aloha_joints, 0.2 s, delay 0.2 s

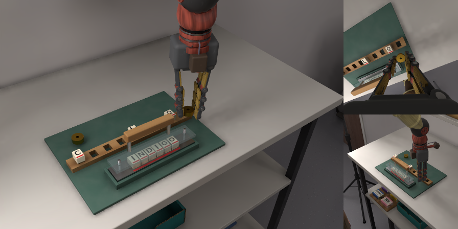R joints 5 20 35 87 0 37 -167, 608 -50 73, 1 0 -100, -32 -95 0, 25. Torso joints 255. Camera 69 340 597, 65 -42 -64, -52 -86 3
[0.088, 0.346, 0.609, 1.517, 0.000, 0.652, -2.908, 0.19, 0.255]

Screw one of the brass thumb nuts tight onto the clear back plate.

[0.083, 0.325, 0.597, 1.526, -0.002, 0.687, -2.349, 0.17, 0.254]
